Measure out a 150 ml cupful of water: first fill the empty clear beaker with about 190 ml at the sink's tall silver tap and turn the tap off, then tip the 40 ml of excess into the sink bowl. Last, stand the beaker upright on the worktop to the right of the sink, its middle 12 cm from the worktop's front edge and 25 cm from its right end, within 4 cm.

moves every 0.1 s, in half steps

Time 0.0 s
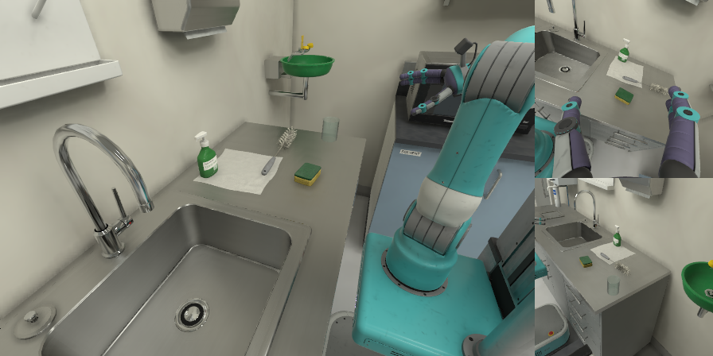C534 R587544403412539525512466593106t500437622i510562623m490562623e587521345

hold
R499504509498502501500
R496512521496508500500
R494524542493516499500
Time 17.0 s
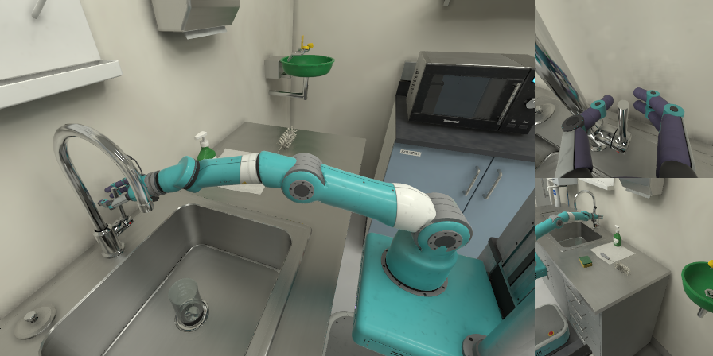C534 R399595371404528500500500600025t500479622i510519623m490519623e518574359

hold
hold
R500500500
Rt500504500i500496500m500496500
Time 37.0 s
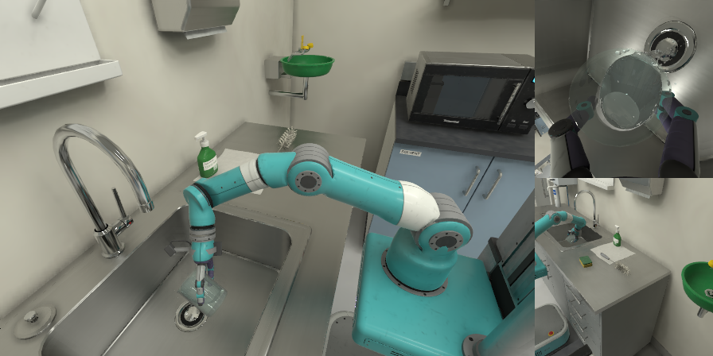C534 R460638334500583444491556582062t500460622i510537623m490536623e521567356

R498498501497500493500
R500498500497500493500
R501500502498500494500
R500500500496500495500
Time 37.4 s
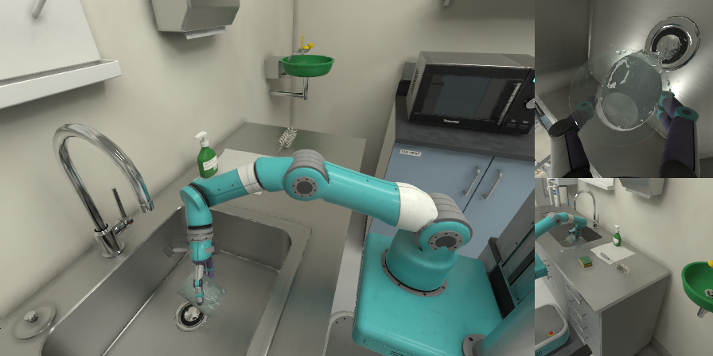C534 R460638334504581442494558581062t500460622i510537623m490536623e519571357

hold
R500498500498500496500
hold
hold
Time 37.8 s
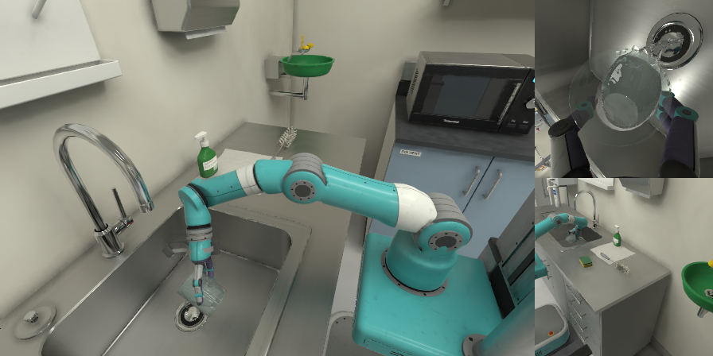C534 R460638334506580441495559580062t500460622i510537623m490536623e519573357

hold
hold
hold
hold
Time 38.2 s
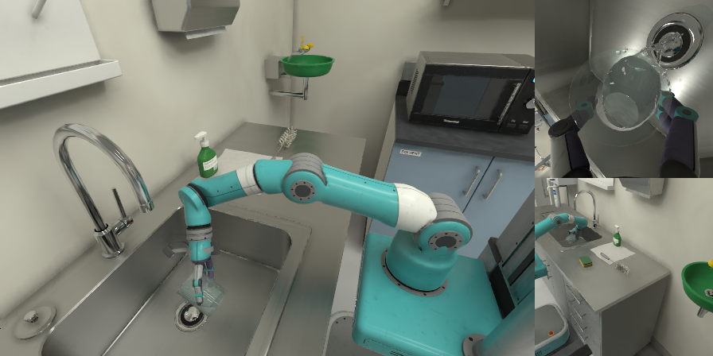C534 R460638334506580441495559580062t500460622i510537623m490536623e519573357

hold
hold
hold
hold
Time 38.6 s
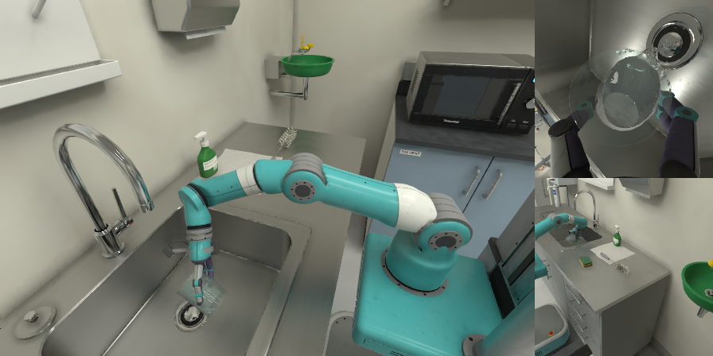C534 R460638334506580441495559580062t500460622i510537623m490536623e519573357

hold
R501496502502500504500
R503494501504500509500
R505490502506500515500
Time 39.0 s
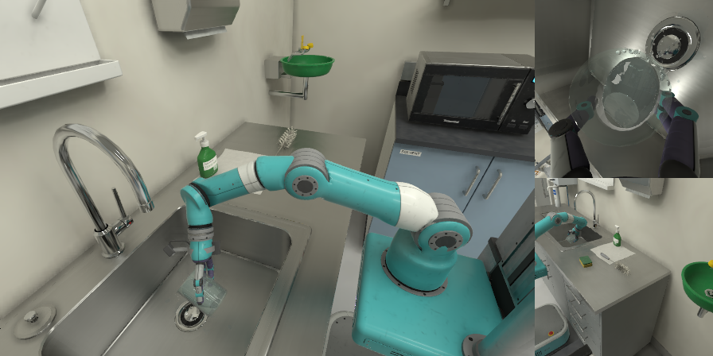C534 R460638334504581442493558581062t500460622i510537623m490536623e520570357

R507488501508500520500
R507486501511500526500
R509484501514500529500
R510482502515500531500
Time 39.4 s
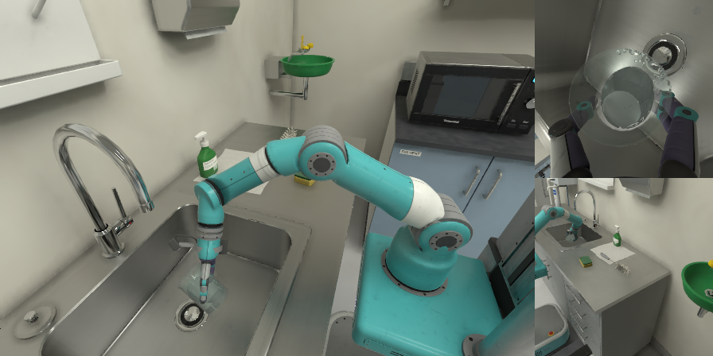C534 R461635334486585450482548586062t500460622i510537623m490536623e526557355

R510482502513500531500
R510482502513500531500
R509480507515500531500
R510472513515500531500
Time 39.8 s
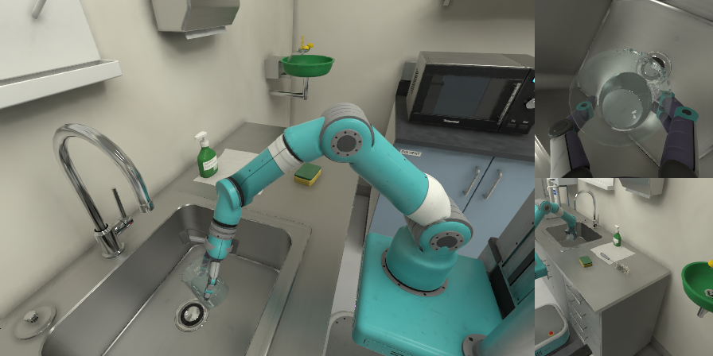C534 R463631336466584458473533590062t500460622i510537623m490536623e534545353

R512466519515500531500
R514456529515502531500
R515448537515502531500
R515440541513502531500
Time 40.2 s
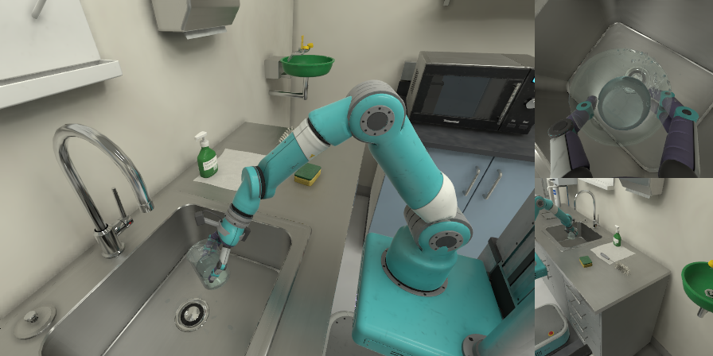C534 R465621342446578468468516593062t500460622i510537623m490536623e545536352

R514436544512502530500
R512440540513502525500
R510450535511502521500
R506466526507500517500
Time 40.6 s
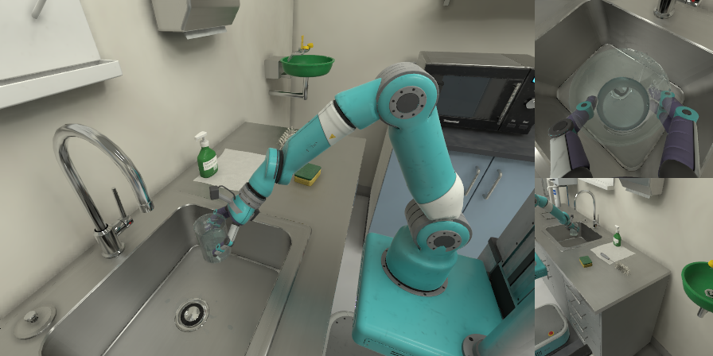C534 R468609351432569475468503595062t500460622i510537623m490536623e555529353

R505476517505500511500
R503486507502500506500
R501496502
hold
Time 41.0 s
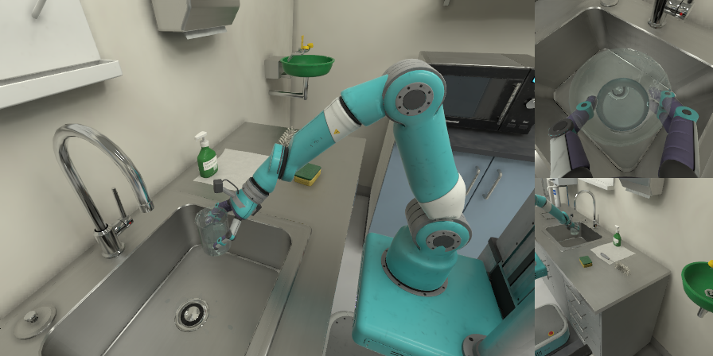C534 R468607352430567476467500595062t500460622i510537623m490536623e558528353

hold
hold
R507496512500504500500
R515494526500508500500
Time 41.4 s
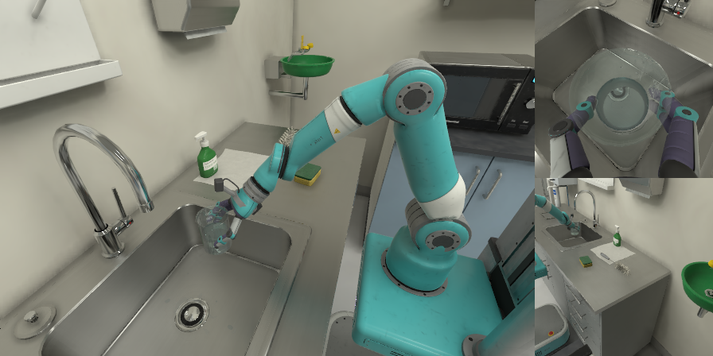C534 R468607353430567476468500595062t500460622i510537623m490536623e558528354

R526492541500514500500
R534492555500520500500
R543490571500524500500
R550488583500528500500
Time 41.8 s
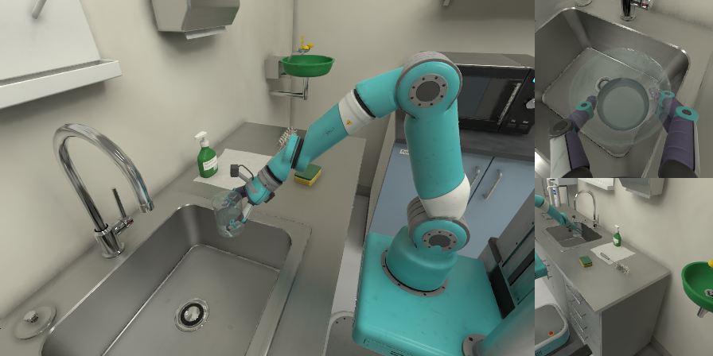C534 R476605367427567488484500599062t500460622i510537623m490536623e564526355

R553486591500530500500
R553486591500530500500
R553486591502532499500
R555488590502532499500
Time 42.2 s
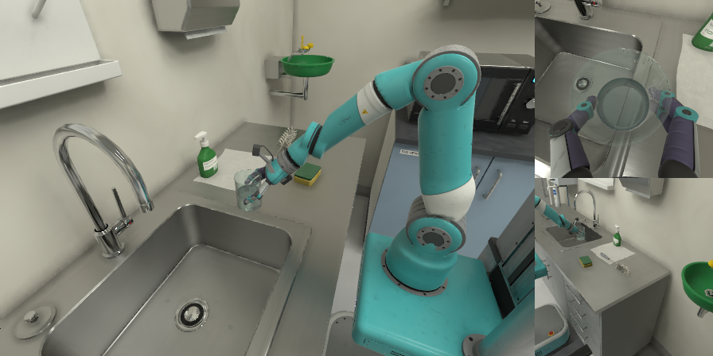C534 R488602387426567505507500600062t500460622i510537623m490536623e572524356

R556488587500532500500
R558490586500532500500
R559492584501530497500
R561494583501530497500
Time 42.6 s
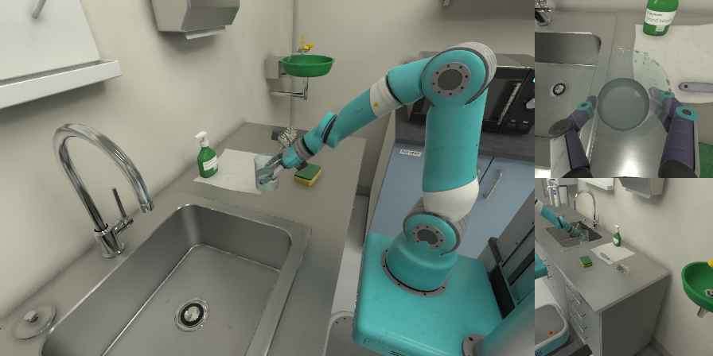C534 R500600406429567521529500596062t500460622i510537623m490536623e577523356

R563496582500532500500
R565496579500532500500
R568498575502530499500
R568500574502530499500
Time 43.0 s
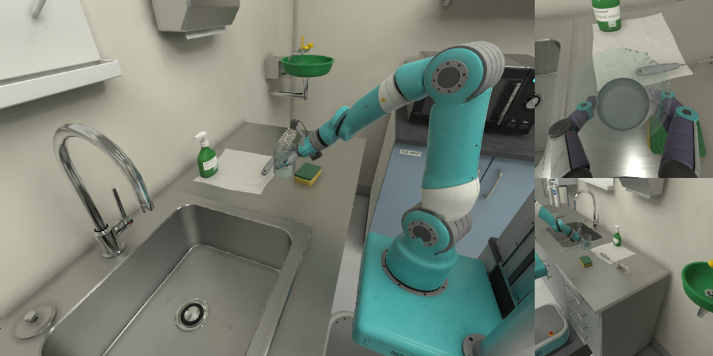C534 R515600423435567536549500587062t500460622i510537623m490536623e580523358

R569502573500530500500
R571502570500530500500
R572504568502530499500
R573506565502530499500
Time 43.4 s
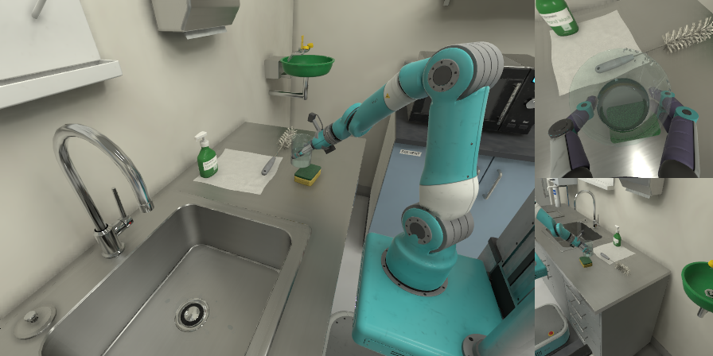C534 R528600436443567548565500576062t500460622i510537623m490536623e582523361

R573506565499530498500
R573506565499530498500
R575506564500530500500
R572506563502528499500
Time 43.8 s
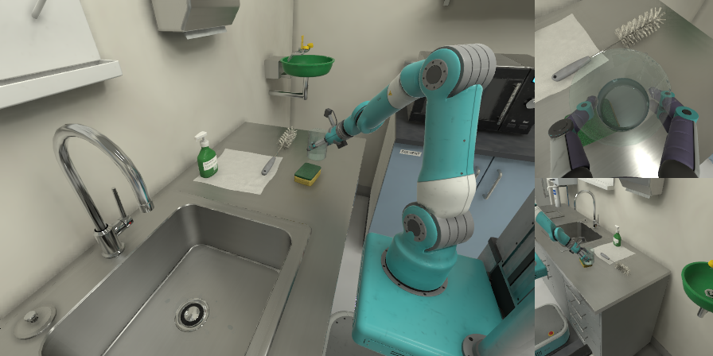C534 R546602452456567560581501559062t500460622i510537623m490536623e583524366

R567514561502526499500
R560524555500522500500
R547534545500514500500
R534540534502508499500
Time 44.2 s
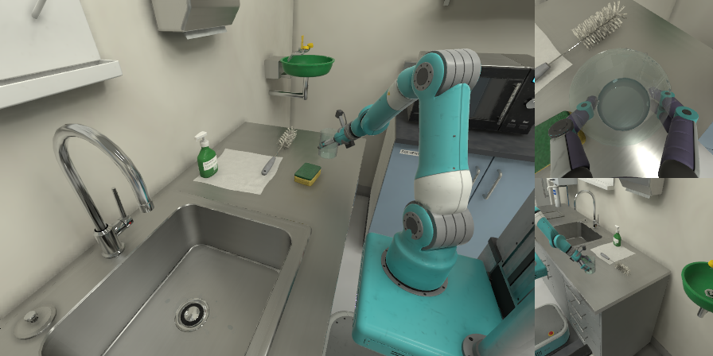C534 R558608463464567565588501548062t500460622i510537623m490536623e584527375

R520536522
R512526514
R505514507500502500500
hold
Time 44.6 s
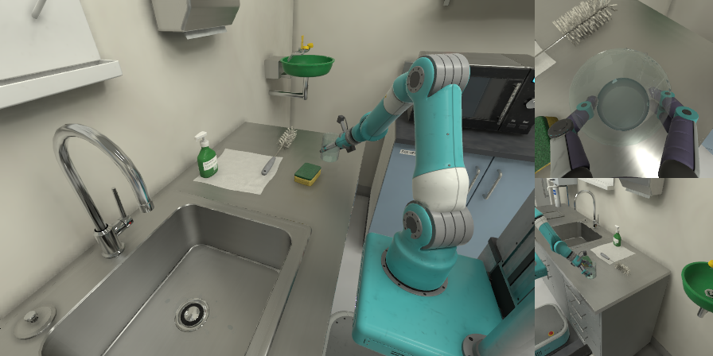C534 R560614466466567566589500546062t500460622i510537623m490536623e585530381

hold
hold
hold
hold
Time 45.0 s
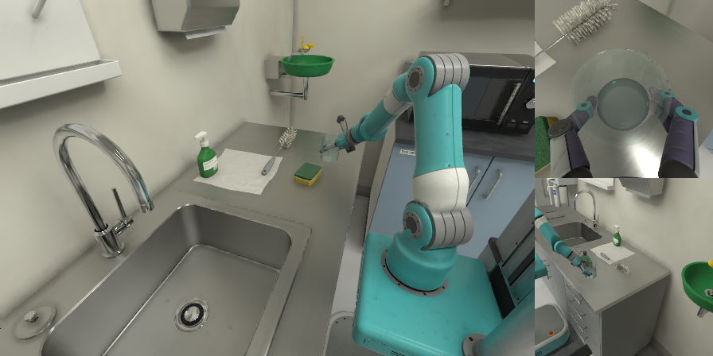C534 R560614466466567566589500546062t500460622i510537623m490536623e585530381

R500500500
R500504500
R500508500
R499510498
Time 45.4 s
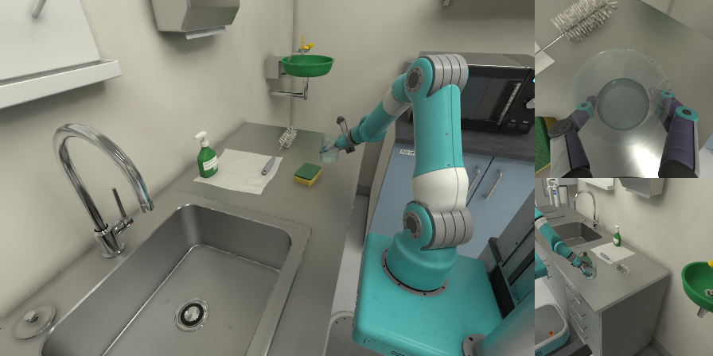C534 R560615466466567566589500546062t500460622i510537623m490536623e584530382

R499510498
R500510500
R502510499
R500498500
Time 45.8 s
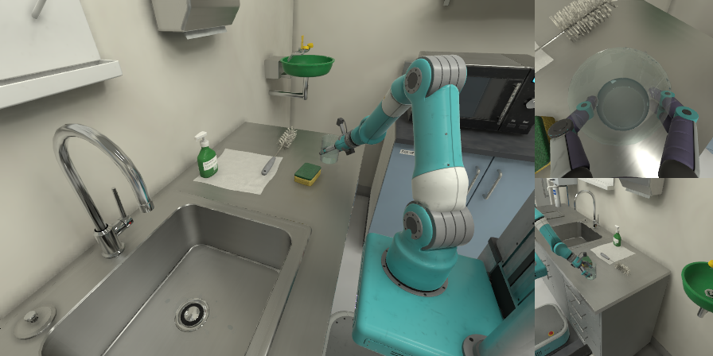C534 R560616465466566566589500546062t500460622i510537623m490536623e584531383

R500498500
hold
hold
hold
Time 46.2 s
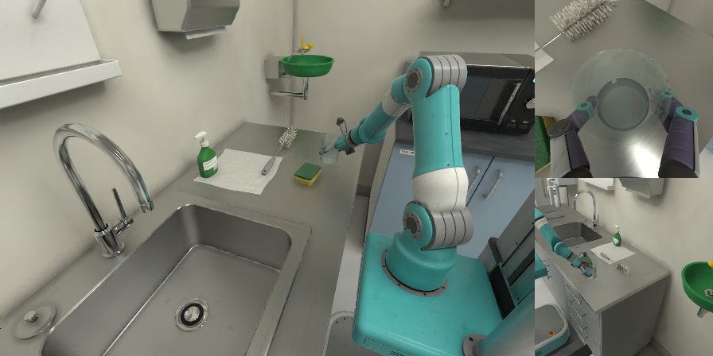C534 R560615465466567566589500546062t500460622i510537623m490536623e584531382

hold
Rt500518498i500486498m500486498
R502500499t500505500i500496500m500496500
R502498499t500499500i500501500m500501500
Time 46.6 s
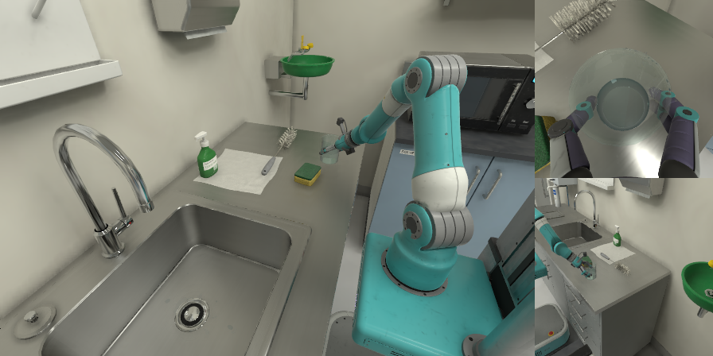C534 R560615465466567566589500546064t500459622i510538623m490537623e584531382

Rt500498500i500502500m500502500
R501496497t500497500i500503500m500503500
R501494497t500496500i500505500m500505500
R504490494t500488500i500513500m500513500
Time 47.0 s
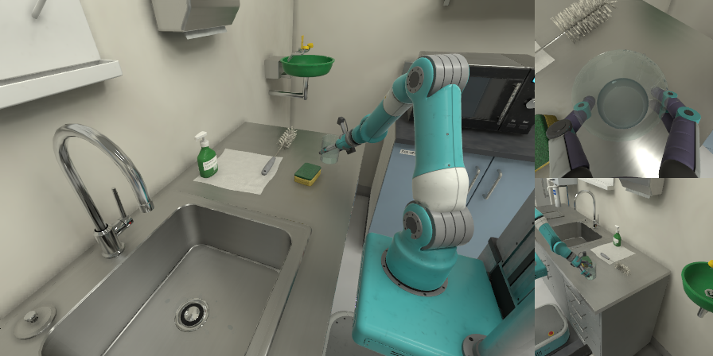C534 R560614465466567566589500546073t500455622i510542623m490541623e585530381

R506480489t500488500i500514500m500515500
R512462476
R516446465t500497500
R520436459
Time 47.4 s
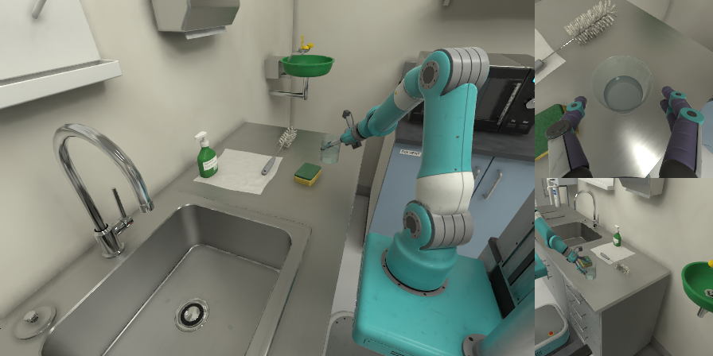C534 R562607460466567566589500546095t500444622i510554623m490554624e586526373

R524432458
R523430456
R523430456
R521434457
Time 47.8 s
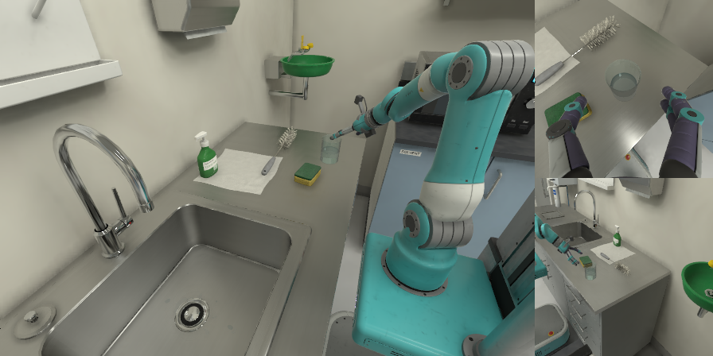C534 R567592451466566566589500546096t500445622i510554623m490555623e588522356

R521442461
R514456472
R510470483
hold
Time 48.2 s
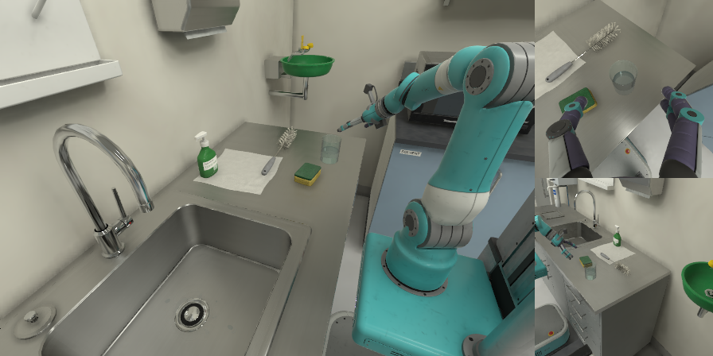C534 R571581444466567566589500546096t500445622i510554623m490555623e589521345

R501496497
R500500500
hold
hold
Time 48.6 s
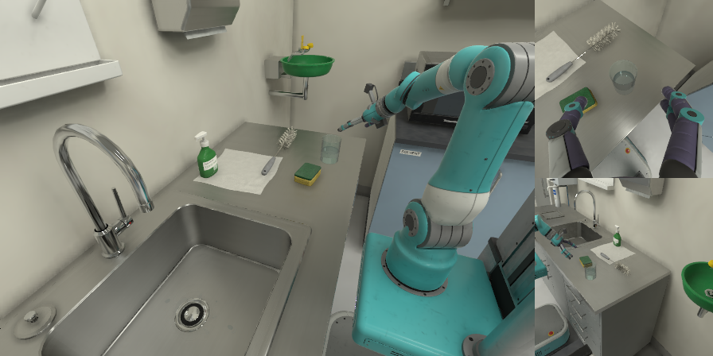C534 R571581444466567566589500546096t500445622i510554623m490555623e589521345

hold
hold
hold
hold
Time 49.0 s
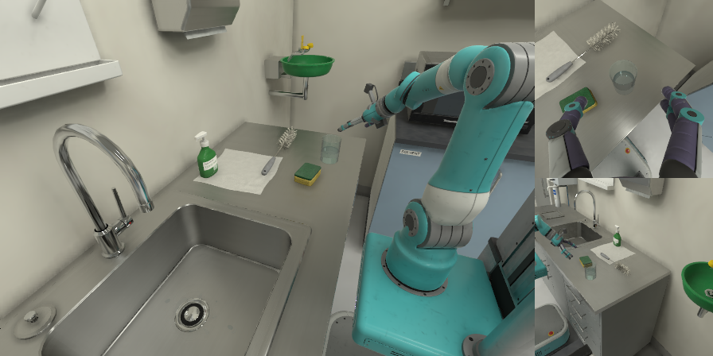C534 R571581444466567566589500546096t500445622i510554623m490555623e589521345

hold
hold
hold
hold
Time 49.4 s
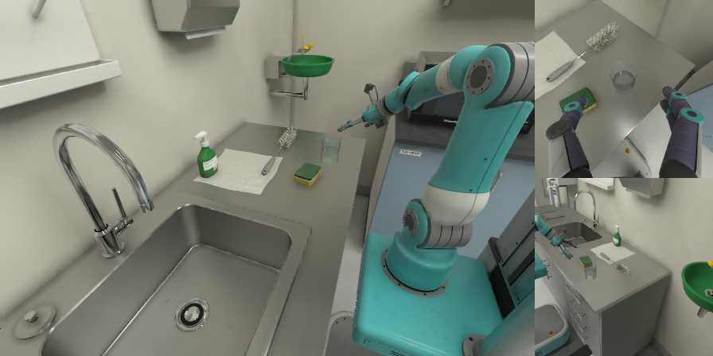C534 R571581444466567566589500546096t500445622i510554623m490555623e589521345

hold
hold
hold
hold
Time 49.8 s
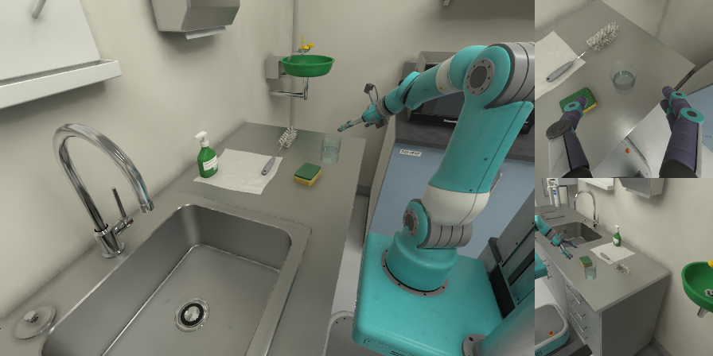C534 R571581444466567566589500546096t500445622i510554623m490555623e589521345

done
